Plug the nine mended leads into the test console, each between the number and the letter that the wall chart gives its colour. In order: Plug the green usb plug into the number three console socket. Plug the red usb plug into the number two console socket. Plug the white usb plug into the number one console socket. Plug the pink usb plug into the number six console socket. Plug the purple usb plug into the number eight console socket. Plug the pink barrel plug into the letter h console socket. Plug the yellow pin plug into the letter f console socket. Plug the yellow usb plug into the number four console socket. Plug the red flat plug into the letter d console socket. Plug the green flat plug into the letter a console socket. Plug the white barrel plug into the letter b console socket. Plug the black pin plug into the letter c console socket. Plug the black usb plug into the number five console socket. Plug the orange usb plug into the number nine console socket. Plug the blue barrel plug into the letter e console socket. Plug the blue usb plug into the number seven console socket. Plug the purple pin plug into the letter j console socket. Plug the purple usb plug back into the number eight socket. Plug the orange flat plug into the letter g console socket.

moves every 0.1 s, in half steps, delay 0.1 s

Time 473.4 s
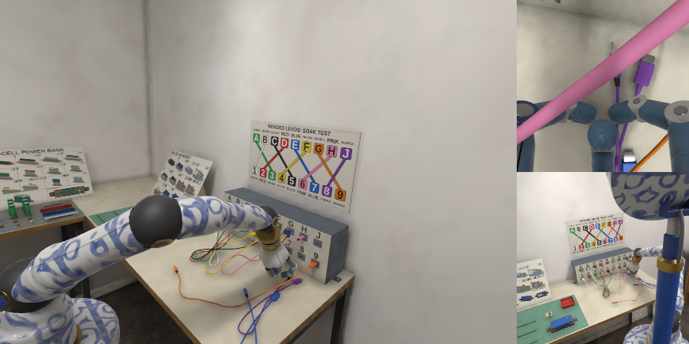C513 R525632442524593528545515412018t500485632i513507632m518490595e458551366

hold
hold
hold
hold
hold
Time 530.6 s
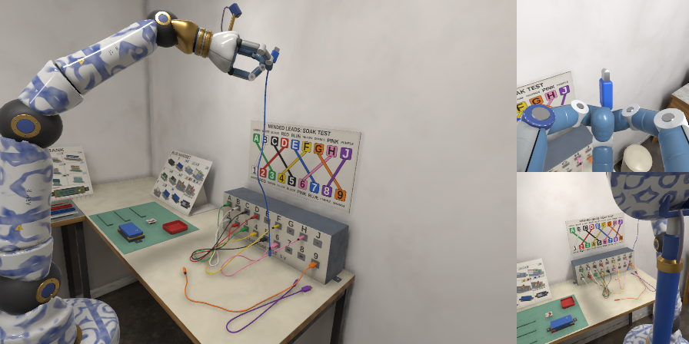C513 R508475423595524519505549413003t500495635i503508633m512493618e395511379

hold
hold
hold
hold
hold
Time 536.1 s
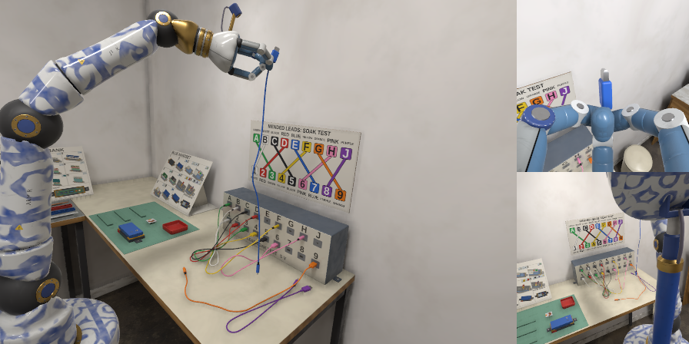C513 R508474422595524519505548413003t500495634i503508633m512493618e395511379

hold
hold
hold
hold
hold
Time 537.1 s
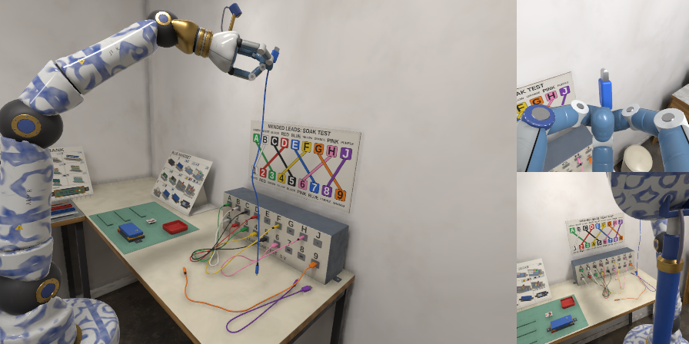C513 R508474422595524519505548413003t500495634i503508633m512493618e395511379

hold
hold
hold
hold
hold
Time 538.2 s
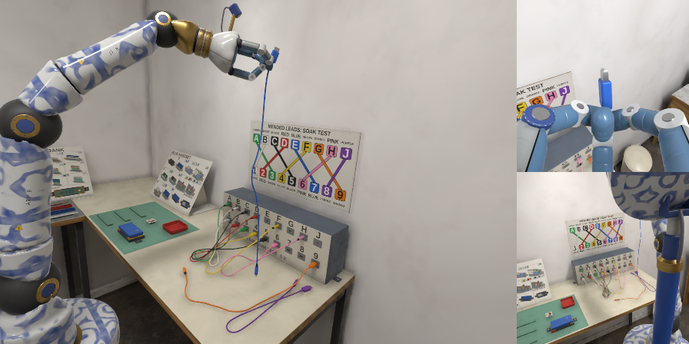C513 R508475422595524519505548413003t500495634i503508633m512493618e394511377

R491518486500504500500
R491520486
R491520486501504502500
R490520485501504502500
R490520485
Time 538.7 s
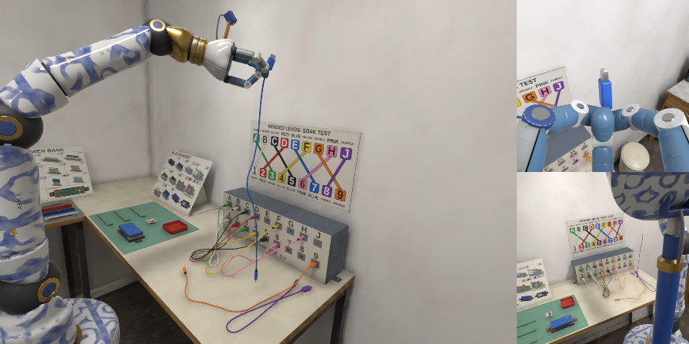C513 R505480418596524516502549413003t500495634i503508633m512493618e391511369

R490520485500504500500
R491520486e495502470
R491520486500504500500e496504472
R491520486e495504474
R491520486499504503500
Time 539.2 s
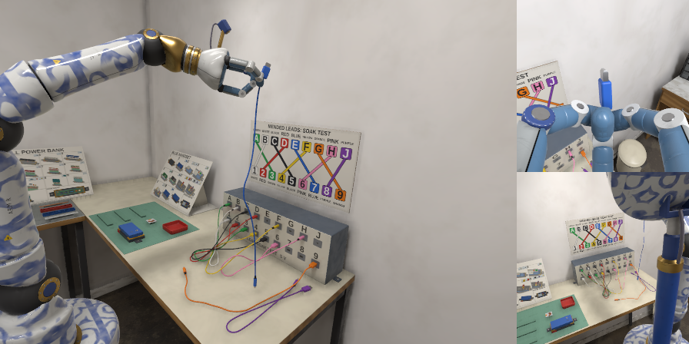C513 R503486414596524513500549413003t500495634i503508633m512493618e389512360

R491520486
R491520486500504500500
R488522490500502500500
R486524497499500503500
R483526500500500504500
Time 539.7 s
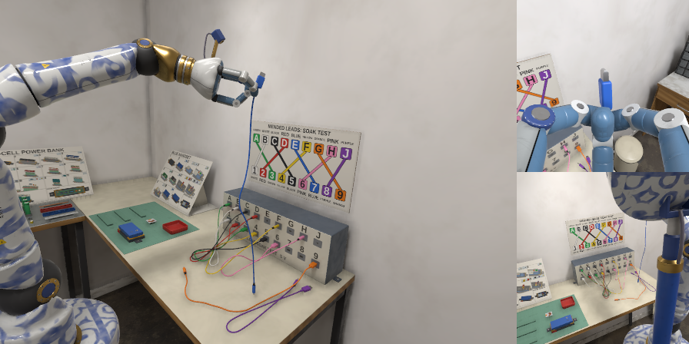C513 R500492411596524511498548412003t500495634i503508633m512493618e386513355

R481528501500500506500
R475530501499500509500
R470532500499500509500
R467534502500500511500
R464536501499500513500
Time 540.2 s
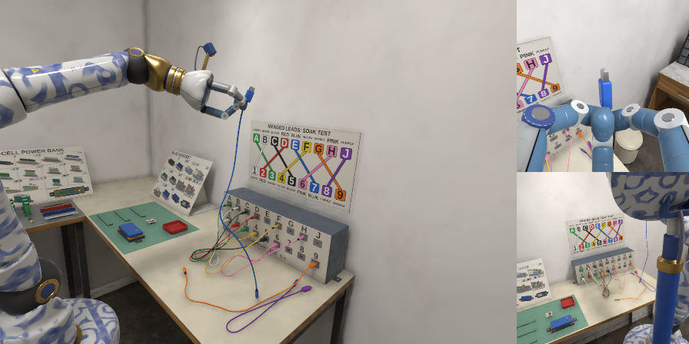C513 R492500412594531511494548412003t500495634i503508633m512493618e383514350

R461538504499500513500
R457542505497498516500e482504485
R453546505497498516500e479504489
R451548506498498518500e477506489
R449550506499498520500e479506491
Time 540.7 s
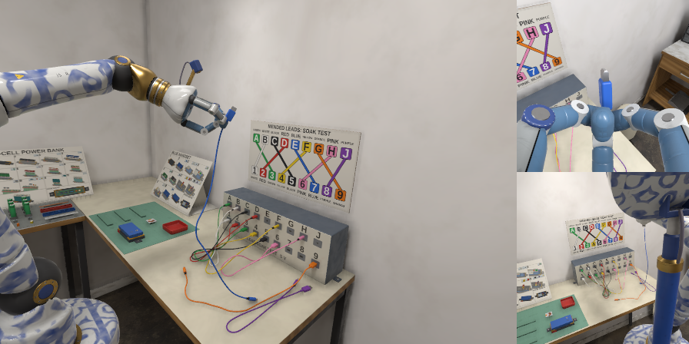C513 R480512413590543511489545411003t500495634i503508633m512493618e378516346

R450552508497498520500e479504491
R450554508497498520500e480504492
R452556509497496520500e481506494
R452554509497496520500e482506496
R453554511497498520500e484504497
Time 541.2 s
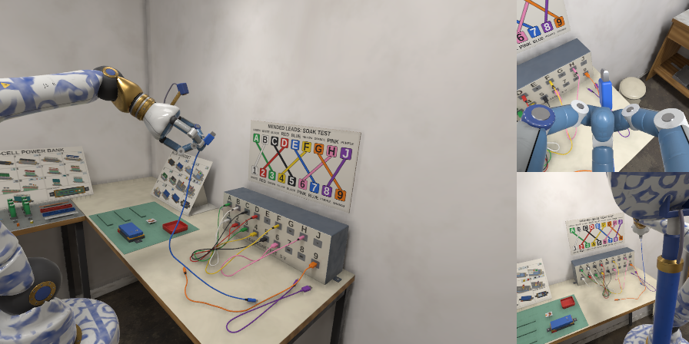C513 R466527415581558512484541410003t500495635i503508633m512493618e373517343

R454556515496498518500e485502499
R456558514496496518500e485502501
R458556513497496520500e486502503
R461552515498496518500e489500504
R467546514497496516500e491500503
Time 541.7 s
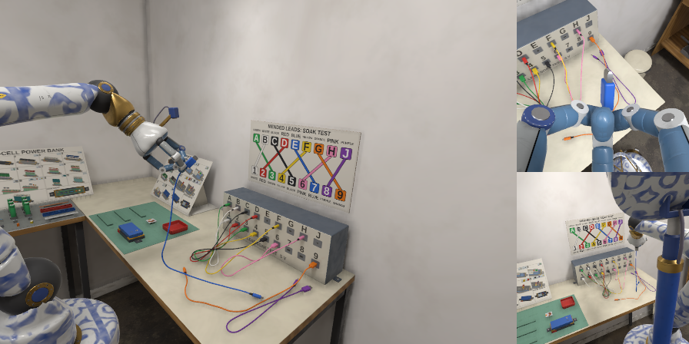C513 R454543419570570513481536409003t500495635i503508633m512493618e368518344

R470542511497496514500e493500505
R476534509499498513500e495500504
R481526507500500511500
R491514503
R496504501
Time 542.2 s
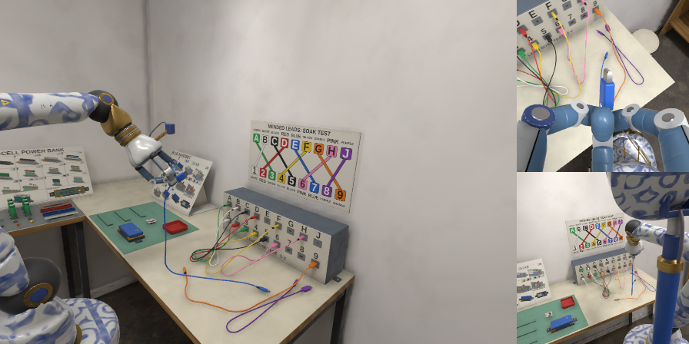C513 R448551421563577512479532408003t500495635i503509633m512493618e367518344

hold
hold
hold
hold
hold
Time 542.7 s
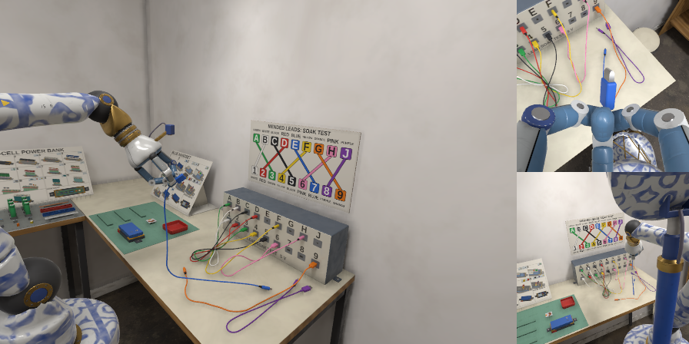C513 R448551421563577513479532408003t500495634i503508633m512493618e367518344

hold
hold
hold
hold
hold
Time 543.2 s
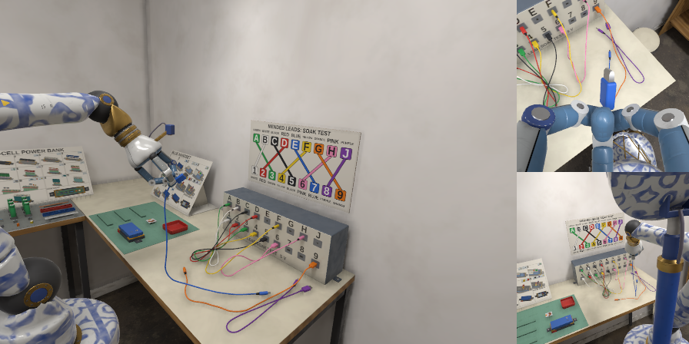C513 R448551421563577513479532408003t500495634i503509634m512493618e367518344

hold
hold
hold
hold
hold
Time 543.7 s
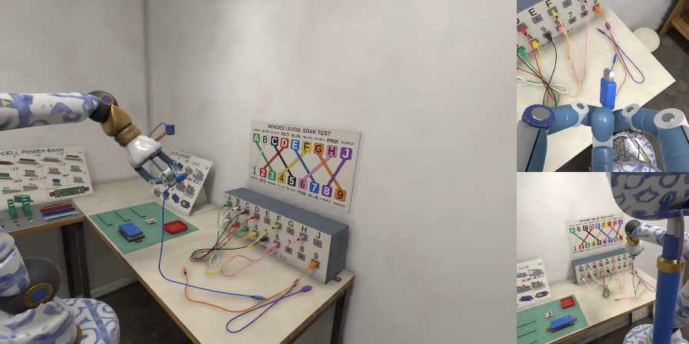C513 R448551421563577513479532408003t500495634i503509634m512493618e367518344

hold
hold
hold
hold
hold
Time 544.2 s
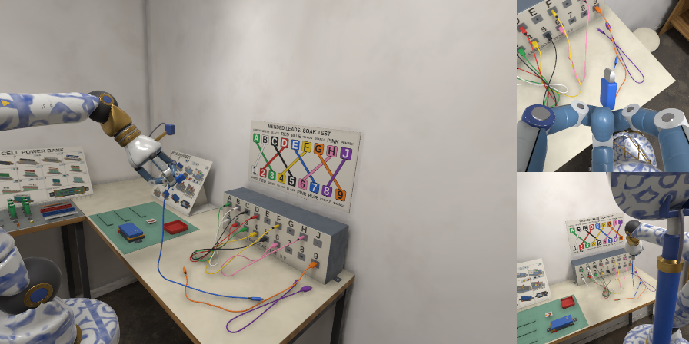C513 R448551421563577513479532408003t500495634i503509634m512493618e367518344

hold
hold
hold
hold
hold
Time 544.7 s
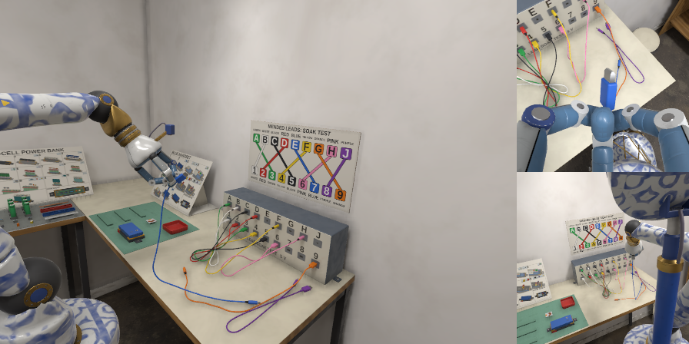C513 R448551421563577513479532408003t500495634i503509634m512493618e367518344

hold
hold
hold
hold
hold
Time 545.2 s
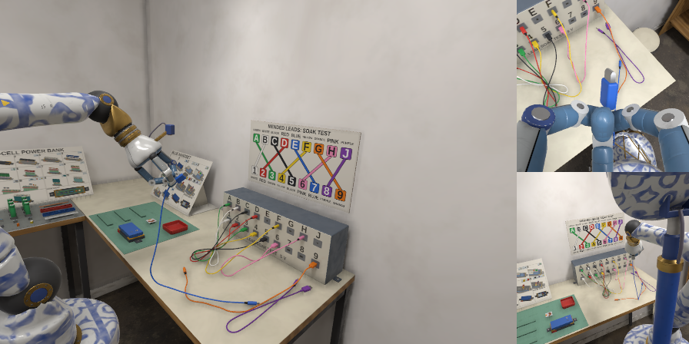C513 R448551421563577513479532408003t500495634i503509634m512493618e367518344

hold
hold
hold
hold
hold
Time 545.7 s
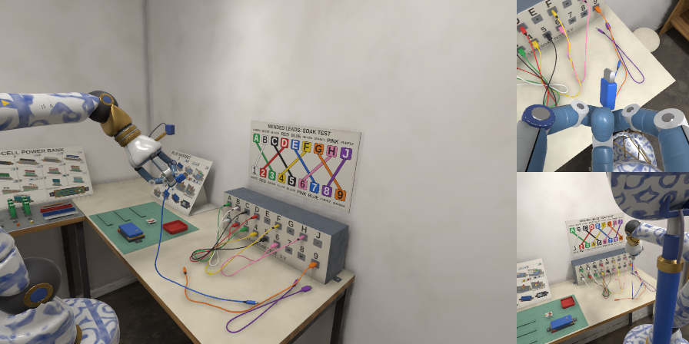C513 R448551421563577513479532408003t500495634i503509634m512493618e367518344

hold
hold
hold
hold
hold
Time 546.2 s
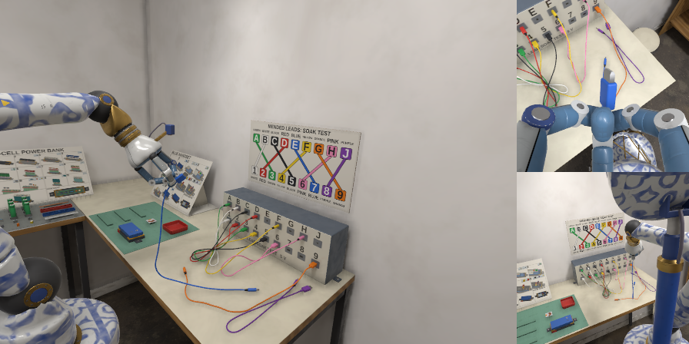C513 R448551421563577513479532408003t500495634i503509634m512493618e367518344

hold
hold
hold
hold
hold
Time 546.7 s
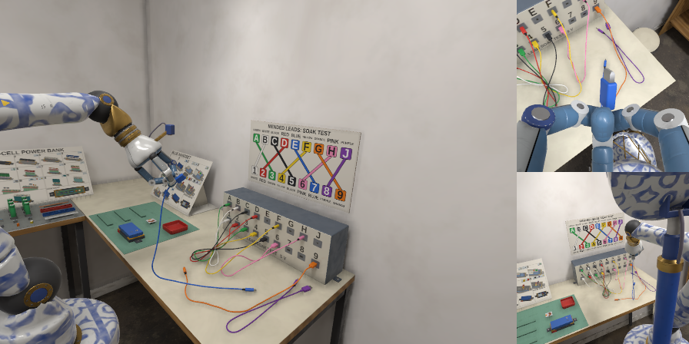C513 R448551421563577513479532408003t500495634i503509634m512493618e367518344

R492512507499490503500e493502498
R484526514498478505500e486504497
R475540524497468510500e486506497
R471550530496462512500e499504492
R466558534494454513500
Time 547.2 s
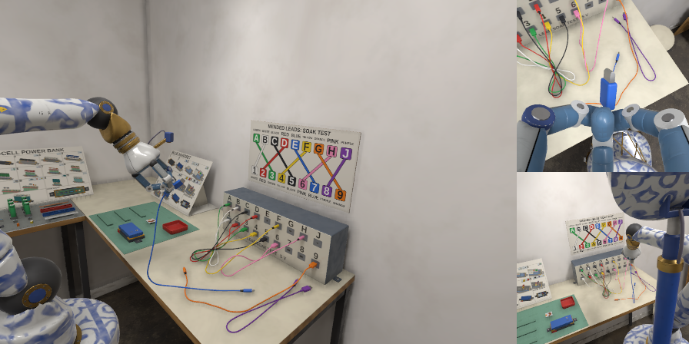C513 R443559426554581523497529404003t500495634i503509634m512493618e365519344

R463562537493450515500
R463564539492448514500
R465564543492448512500
R465566543491448510500
R466566545491448510500
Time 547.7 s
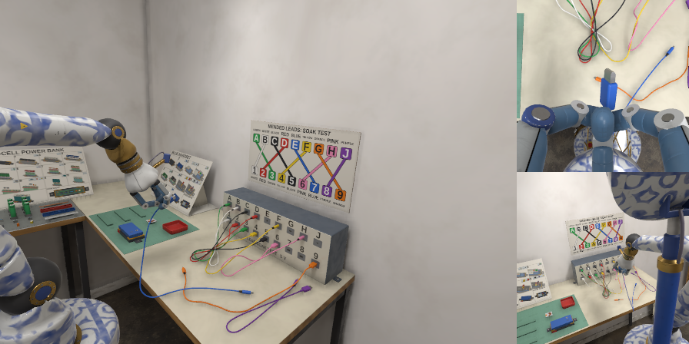C513 R433577437531588536539523411003t500495634i502509634m512493618e375517343

R466566547490448508500
R467568549489448506500
R468570552489452506500
R471572554489456506500
R473574555489462504500
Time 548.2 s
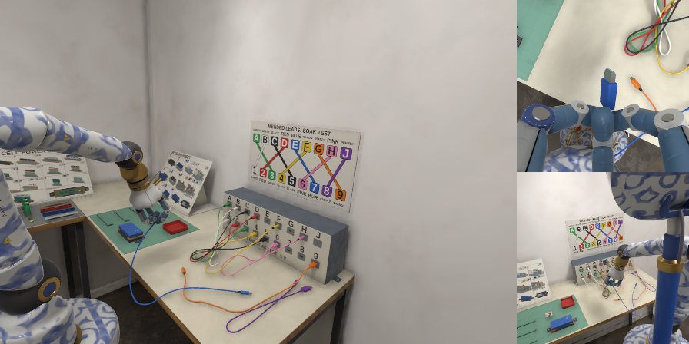C513 R423596450509593535573518434003t500495634i502509634m512493618e386512357

R477574558488468502500
R477574560488474502500
R480574561490478502500
R484574561491486499500
R488576560493496498500
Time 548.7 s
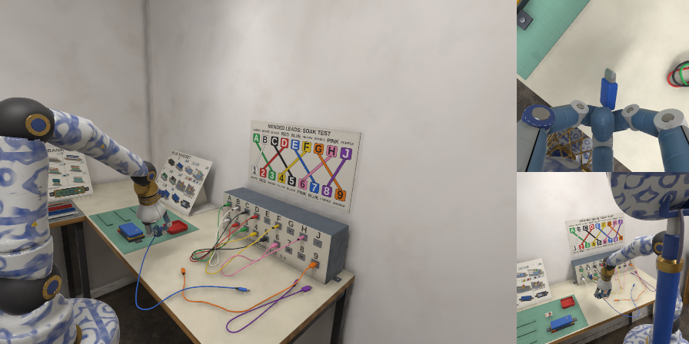C513 R418616466501597525586512450003t500495634i502509634m512493618e390512386

R491576561493504498500
R494572560493510498500e491532602
R497560550495510498500
R499546537499508498500
R502532523500506500500
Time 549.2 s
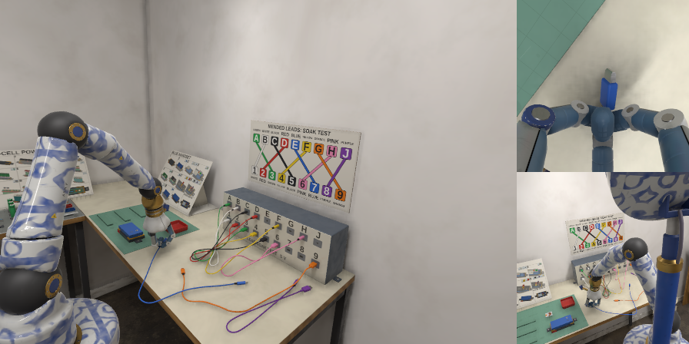C513 R416633479504598519583508444003t500495634i502509634m512493618e389519410

R502522516500504500500
R500512513
R498508507
hold
R501502502
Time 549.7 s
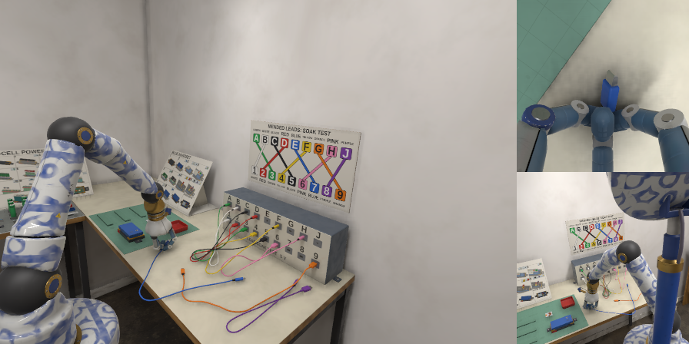C513 R416636482504598519582508443003t500495634i502509634m512493618e389522414

hold
hold
hold
hold
R500502500t500498498i503494499m482511515
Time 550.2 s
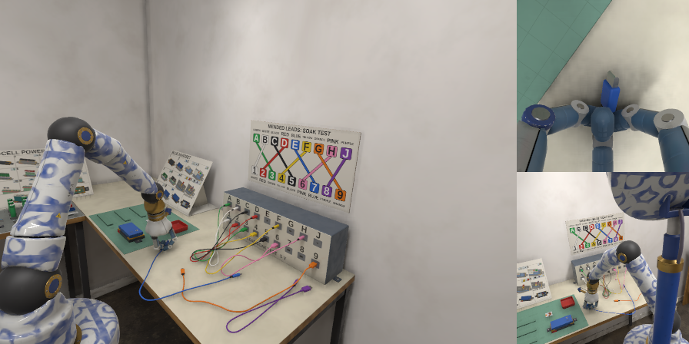C513 R417636482504598519582508443003t500495634i502509634m512493618e389522414

R500504500t500492498i509497499m477513515
Rt500488497i514498498m477514513
Rt500491498i511501498m480512511
Rt500497499i504500499
Rt500500501i500501501m491505505
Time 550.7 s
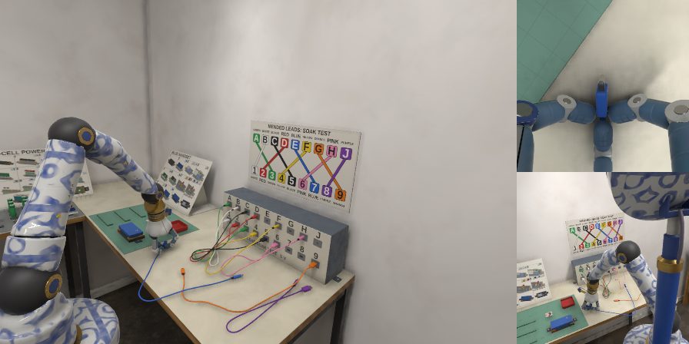C513 R417637482504598519582508443013t500483632i515507632m492505630e389522414

Rt500502501i498501501m492505505
Rm492505505
R499498496t500501500m491505505
R500492496
R500482494m491504505
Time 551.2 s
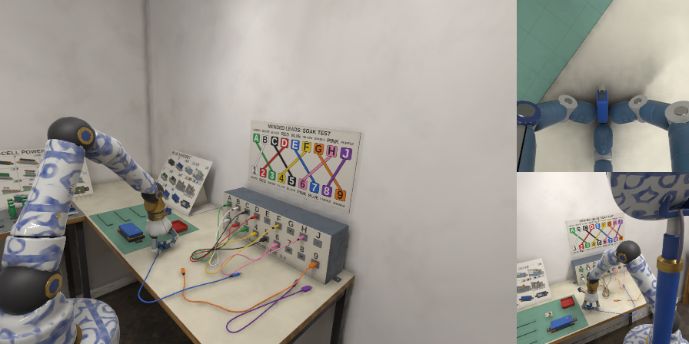C513 R417636482504598519582508443015t500485633i513508633m486508632e389521413

R499472492m494503504
R499458492m498501502
R499452492m504498498
R500470496m506497497
hold
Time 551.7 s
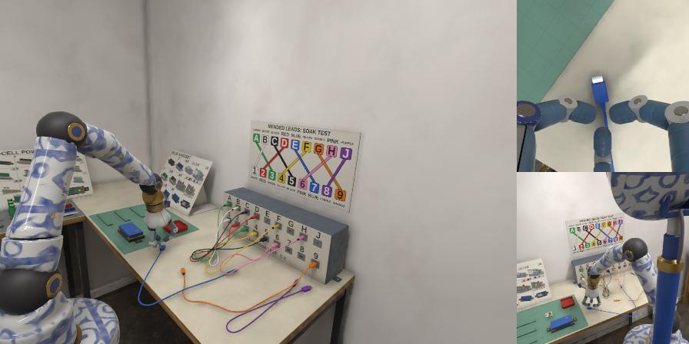C513 R416626480504598519582508443017t500485633i513508633m484509634e388518407

hold
R500498500
Rm502499500
Rm507496501
Rm512493490
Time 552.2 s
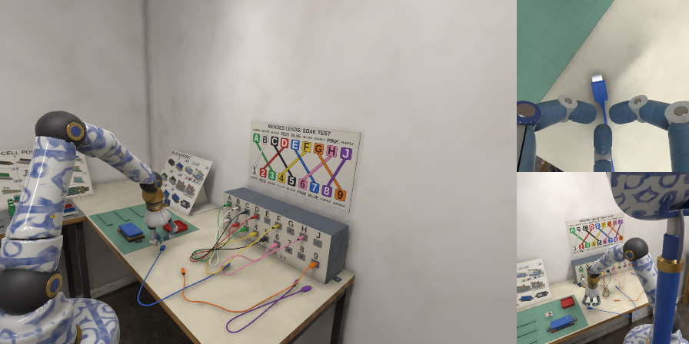C513 R416626480504598519582508443013t500485633i513508633m488507633e388518407

Rm512493490
Rm512493489
Rm510494488
Rm510494488
Rm509495487
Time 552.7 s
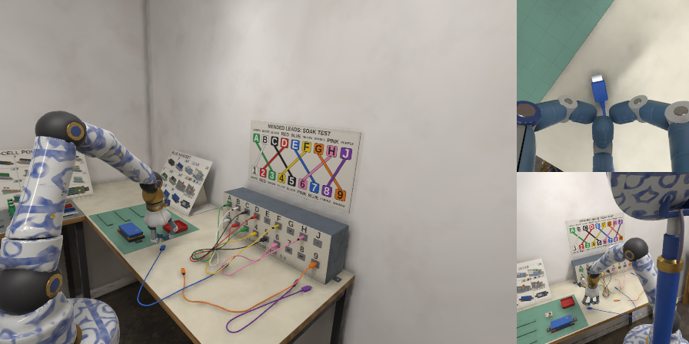C513 R416626480504598519582508443009t500485633i513508633m506497617e388518407

Rm508496487
Rm507496486
Rm506496487
Rm505497490
hold
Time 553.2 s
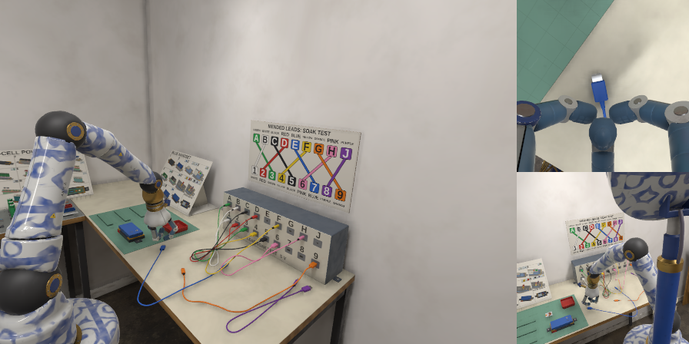C513 R416626480504598519582508443017t500485633i513508633m516491598e388518407

hold
R505490496500504500500
R513474489502510499500
R531464480502516499500
R551466470502520499500
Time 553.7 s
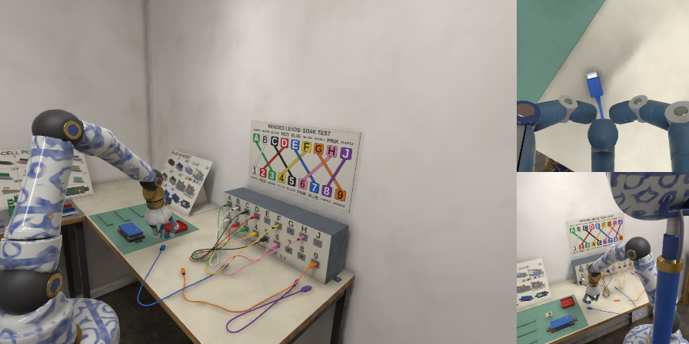C513 R420622478506598520578508437018t500485633i513508633m518490595e388516403

R571476463501522497500
R584488456499522498500
R591496453499522498500
R591498453499520498500
R591500453499520498500
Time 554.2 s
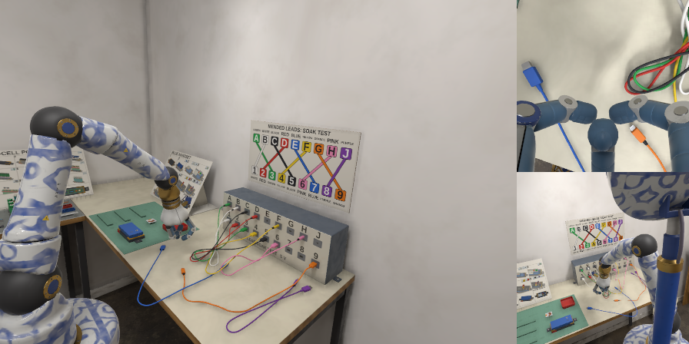C513 R442618466510598519564508423018t500485633i513508633m518490595e393515399

R592500455499520498500
R592500455497520499500
R590500454499520498500
R579502460499518498500
R565500467499514498500
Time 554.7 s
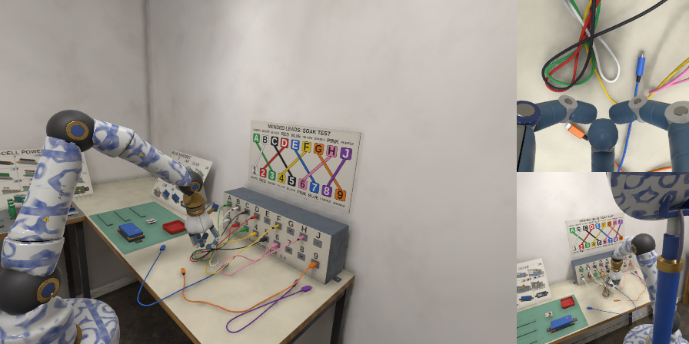C513 R465619454514598516549507413018t500485633i513508633m518490595e400517402

R545500477499510498500
R529498485499508498500
R516498492
hold
hold
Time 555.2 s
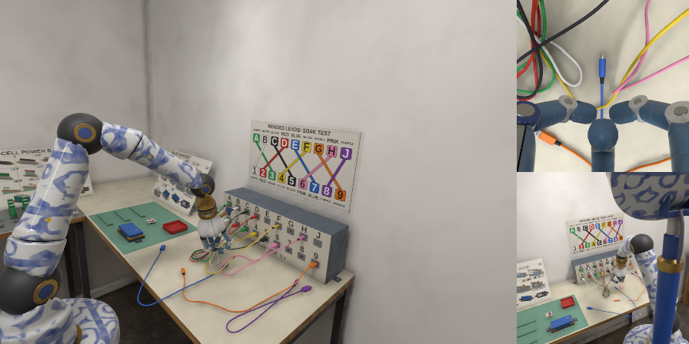C513 R473618451515598514544506410018t500485633i513508633m518490595e402518404

R501502504
R504512518500502500500
R505524530500504500500
R505538524500504500500
R501546508
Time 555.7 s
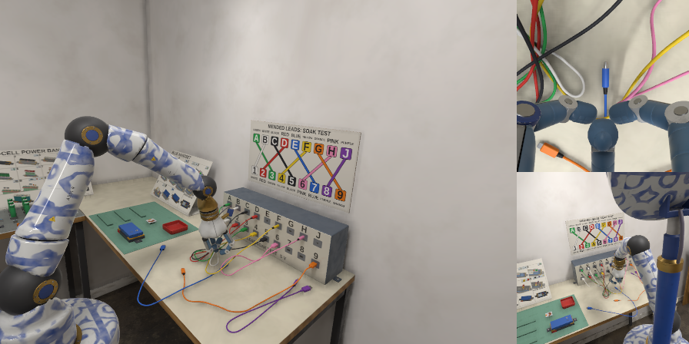C513 R474623455516598514542506409018t500485633i513508633m518490595e404521409

R500550500
R500548500
R500538500
R501526497
R504514494
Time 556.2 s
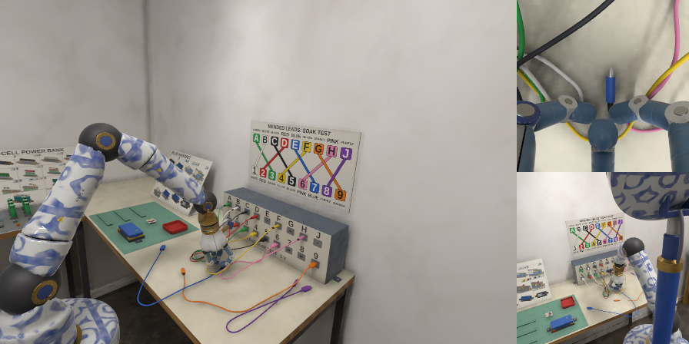C513 R474634455516598514542506409018t500485633i513508633m518490595e408524413

R507506491
R506506493
R503510497
R503510501
R501506502
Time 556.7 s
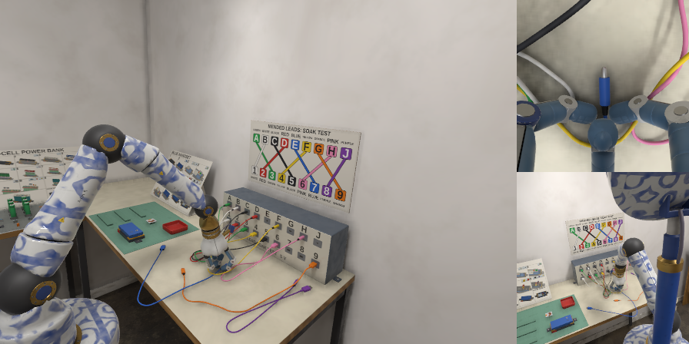C513 R475637454516598514542506409018t500485633i513508633m518490595e409525414

R501502504
hold
R501504502
R500508500
hold
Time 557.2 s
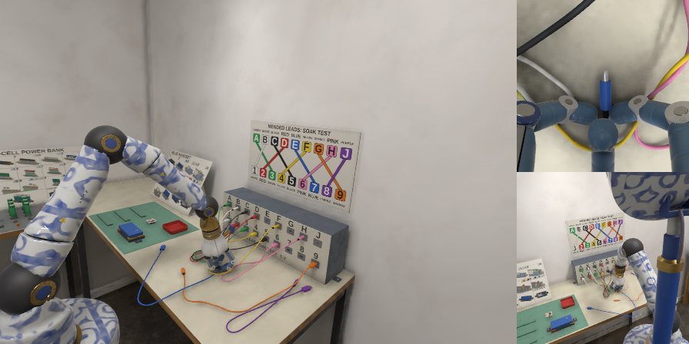C513 R475637455516598514542506409017t500486632i513508632m518490595e410526414

hold
R500506500
hold
R500502500
R500500500
hold
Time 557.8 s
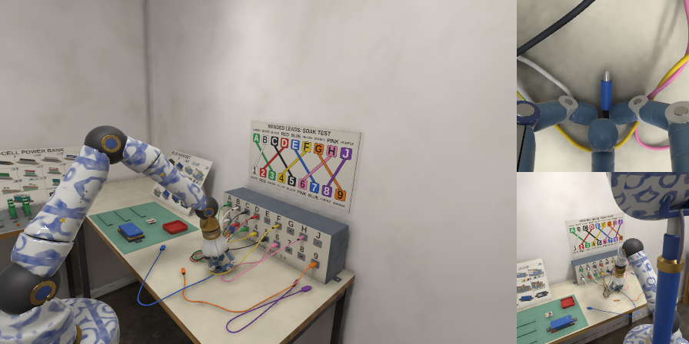C513 R475637455516598514542506409017t500486632i513508632m518490595e410526414

hold
Rt500503501i497498500m487507530
Rt500505501i496497500m482510537
Ri496497500
R502502499t500504501i496497500
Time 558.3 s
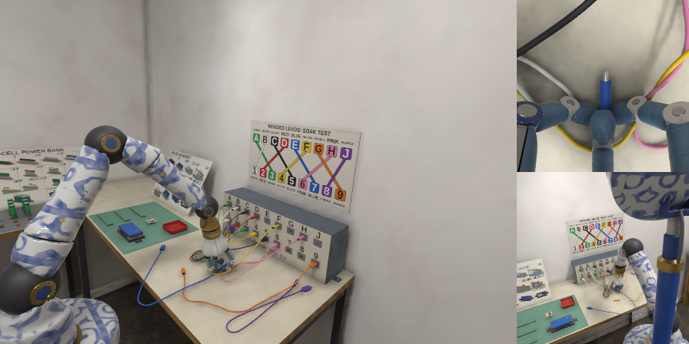C513 R475637455516598514542506409006t500489632i511506633m509495622e410526414

Rt500505500i495497499
Rt500501499i495496499
Rt500500499i494496498
Ri494495498
Ri494496498
